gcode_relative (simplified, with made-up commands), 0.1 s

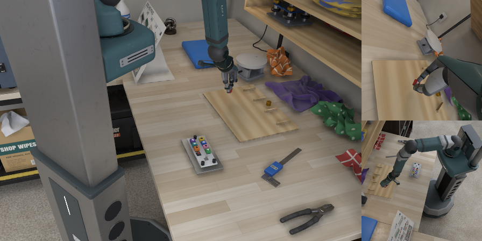R 633 -60 68, 1 -14 -99, 100 7 1, 3, tips 15 32 125, 16 57 126, 6 44 66. Base. Camera -430 -616 761, 64 49 -59, 62 -79 2

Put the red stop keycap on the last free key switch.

G91 G1 X-23.0 Y-6.9 Z0.3 A0.1 B0.2 C-1.1 S0.0
M100 (middle) 0.0 0.1 -1.1
